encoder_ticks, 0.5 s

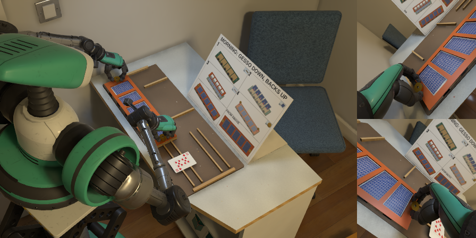R joints 31 20 -59 107 -2 -90 70, 437 -18 824, 0 0 -100, 98 -18 0, 21, tips 14 27 124, 24 63 125, 6 63 125, -11 43 56, -22 41 51. L joints 81 64 -107 81 109 -26 -30, 542 343 825, 1 0 -100, -84 54 -1, 21, tips 15 -27 124, 23 -63 125, 6 -63 125, -10 -43 56, -22 -42 51. Torso joints 299. Base. Camera -326 -750 2099, 51 44 -74, 66 -75 1
2396,2278,1373,3267,2031,1021,2845,21,14,27,124,24,63,125,6,63,125,-11,43,56,-22,41,51,2973,2778,833,2966,3288,1752,1706,21,15,-27,124,23,-63,125,6,-63,125,-10,-43,56,-22,-42,51,299,0,0,2048

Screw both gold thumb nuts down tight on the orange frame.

2423,2346,1354,3297,2120,1136,2721,29,13,22,124,24,67,125,6,68,126,-11,43,56,-21,41,52,3038,2784,747,3043,2939,1791,2218,29,15,-22,124,24,-66,125,6,-66,124,-10,-44,55,-21,-41,52,299,0,0,2048
